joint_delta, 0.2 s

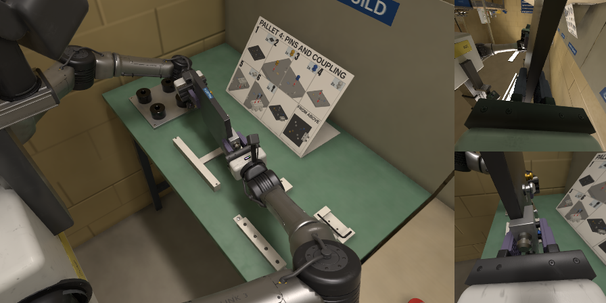R joints 87 23 -118 92 -112 -29 7, 549 73 162, 18 98 -1, 97 -18 15, 34. L joints 75 48 -96 62 -1 85 62, 576 269 164, -18 -98 -2, 97 -18 15, 16. Torso joints 375. Base. Camera 166 -402 847, 39 51 -77, 79 -61 0

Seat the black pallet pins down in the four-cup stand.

R504494502502526500562466 L508493488493519510582485 B500500500
